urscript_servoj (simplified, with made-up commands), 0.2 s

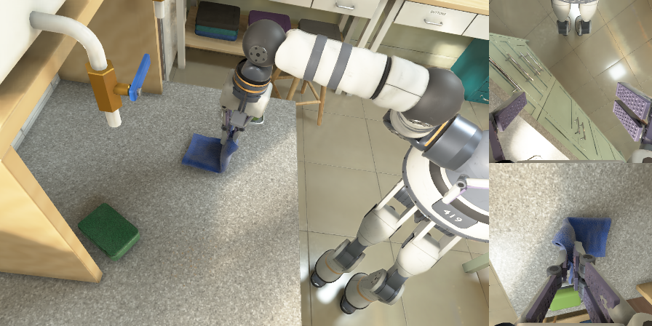R joints 155 -6 -73 82 46 -81 83, 387 -483 90, 6 -11 -99, 49 -87 13, 6. L joints 158 7 95 83 -43 -104 84, 280 -24 178, 0 0 -100, 0 100 0, 120. Torso joints 389. Camera 754 -220 613, -51 -30 -81, -65 74 14
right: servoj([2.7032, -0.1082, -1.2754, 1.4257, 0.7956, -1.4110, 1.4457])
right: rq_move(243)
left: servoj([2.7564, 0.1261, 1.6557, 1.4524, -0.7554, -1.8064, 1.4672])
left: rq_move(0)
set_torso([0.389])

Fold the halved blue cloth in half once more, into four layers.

right: servoj([2.6722, -0.0482, -1.2651, 1.3490, 0.8015, -1.4084, 1.4632])
right: rq_move(255)
left: servoj([2.7561, 0.1248, 1.6553, 1.4509, -0.7556, -1.8068, 1.4667])
